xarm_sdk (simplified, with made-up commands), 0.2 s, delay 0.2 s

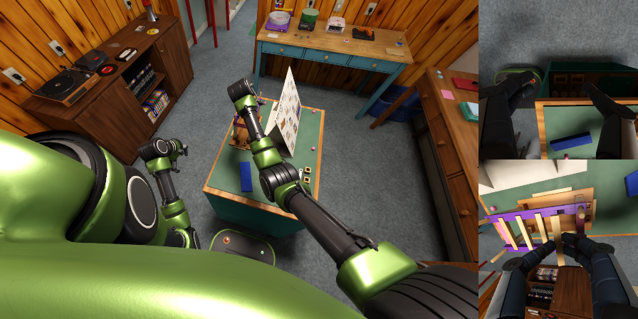R 695 176 227, 20 6 -98, -98 6 -20, 8, tips 0 -12 144, 12 13 146, -12 14 146. L 388 409 117, 3 6 -100, 100 -8 2, 75, tips 0 47 146, 12 -45 147, -12 -46 147. Base. Camera 97 22 835, 47 14 -87, 30 -96 0
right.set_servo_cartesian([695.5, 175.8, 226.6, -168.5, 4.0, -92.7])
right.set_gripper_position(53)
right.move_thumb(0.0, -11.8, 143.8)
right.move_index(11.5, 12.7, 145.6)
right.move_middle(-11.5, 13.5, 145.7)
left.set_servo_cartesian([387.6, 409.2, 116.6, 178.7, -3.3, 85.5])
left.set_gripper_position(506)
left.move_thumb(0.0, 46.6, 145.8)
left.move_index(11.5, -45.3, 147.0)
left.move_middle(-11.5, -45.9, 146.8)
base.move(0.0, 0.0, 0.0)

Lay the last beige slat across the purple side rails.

right.set_servo_cartesian([696.1, 178.8, 201.6, -167.8, 4.0, -91.7])
right.set_gripper_position(0)
right.move_thumb(0.0, -5.9, 141.7)
right.move_index(11.5, 6.9, 143.7)
right.move_middle(-11.5, 7.9, 143.8)
left.set_servo_cartesian([387.5, 409.0, 116.5, 178.7, -3.3, 85.5])
left.set_gripper_position(510)
left.move_thumb(0.0, 46.8, 145.8)
left.move_index(11.5, -45.7, 147.0)
left.move_middle(-11.5, -46.3, 146.8)
base.move(-0.1, 0.2, 0.0)
